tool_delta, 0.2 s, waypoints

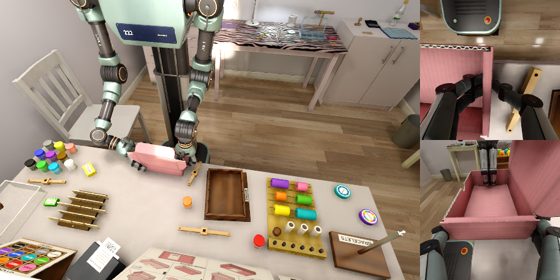R -291 792 601, 89 44 -15, -17 0 -99, 119, tips 0 -69 146, 12 67 147, -12 66 147. L -109 800 566, -7 100 1, 98 7 -21, 5, tips 0 10 144, 12 -12 145, -12 -12 145. Base. Camera 817, 1 74 67, 100 -1 0

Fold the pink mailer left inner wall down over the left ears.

R500500501500499500485t500520504i500485503m500482503 L501500505500500500495t500499500i500501500m500502500 B500500500
